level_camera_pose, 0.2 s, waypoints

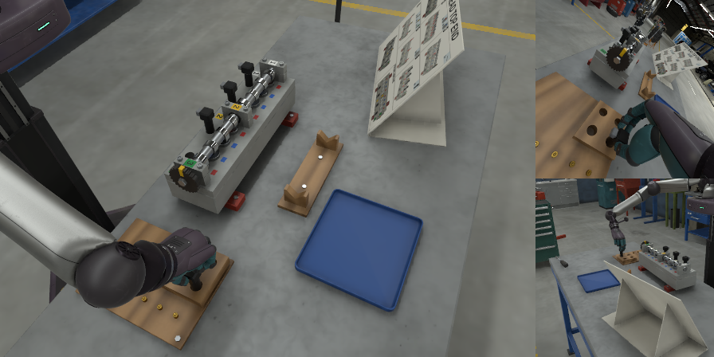R -169 621 319, 0 100 0, 45 0 89, 20, tips 15 28 124, 24 63 126, 6 64 125, -10 41 58, -21 40 53. Base. Camera 1568, -4 76 65, 100 5 0
R458655330500600500545500589020t500500500i500500500m500500500r500500500l500500500 B500500500

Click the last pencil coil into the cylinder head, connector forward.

R458650330500600500545500589006t502523492i498487496m500490496r500500499l500501498
